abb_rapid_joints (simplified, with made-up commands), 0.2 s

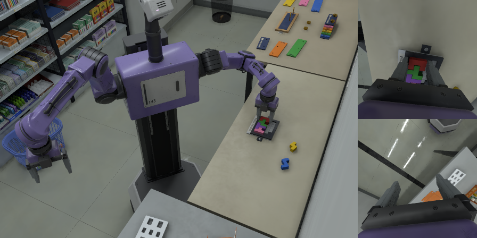R joints 152 1 -45 76 50 -101 -13, 471 -496 295, 0 0 -100, 0 100 0, 94. L joints 134 130 53 139 -57 -139 20, 281 432 30, 1 2 -100, 74 68 2, 48. Torso joints 702. Base. Camera 1346 -319 1233, -70 21 -69, 34 94 -6
T_ROB_R: MoveAbsJ [152.3,0.6,-45.1,76.1,50.0,-100.5,-12.9], v10, fine, tool0;
T_ROB_R: g_MoveTo 94.0;
T_ROB_L: MoveAbsJ [133.7,129.5,52.6,138.8,-56.8,-138.7,20.2], v10, fine, tool0;
T_ROB_L: g_MoveTo 48.2;
Set_torso [702.1];
Set_base [0.0,0.0,0.0];

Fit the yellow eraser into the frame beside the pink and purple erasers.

T_ROB_R: MoveAbsJ [152.3,0.6,-45.1,76.2,50.0,-100.5,-13.0], v10, fine, tool0;
T_ROB_L: MoveAbsJ [133.8,126.7,55.1,138.1,-51.8,-140.7,22.2], v80, fine, tool0;
